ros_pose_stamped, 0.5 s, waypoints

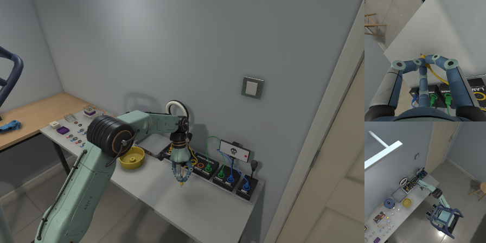R 471 -73 106, -31 -29 -91, 86 33 -39, 4, tips 0 -7 144, 12 1 145, -11 1 145. Base. Camera -34 -437 818, 68 49 -54, 58 -82 -1
pose: {position: {x: 0.4709, y: -0.0728, z: 0.1064}, orientation: {x: -0.540, y: -0.814, z: 0.209, w: 0.049}}
gripper: {position: 0.0041}
thumb: {thumb_x: 0.0000, thumb_y: -0.0070, thumb_z: 0.1436}
index: {index_x: 0.0116, index_y: 0.0013, index_z: 0.1447}
middle: {middle_x: -0.0114, middle_y: 0.0009, middle_z: 0.1452}
base: {forward: 0.0000, left: 0.0000, turn_left: 0.000}

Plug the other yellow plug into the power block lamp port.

pose: {position: {x: 0.5450, y: -0.0474, z: 0.1248}, orientation: {x: -0.622, y: -0.774, z: -0.013, w: -0.117}}
gripper: {position: 0.0007}
thumb: {thumb_x: 0.0000, thumb_y: -0.0020, thumb_z: 0.1417}
index: {index_x: -0.0099, index_y: -0.0037, index_z: 0.1317}
middle: {middle_x: 0.0116, middle_y: -0.0041, middle_z: 0.1312}
base: {forward: 0.0000, left: 0.0001, turn_left: 0.000}
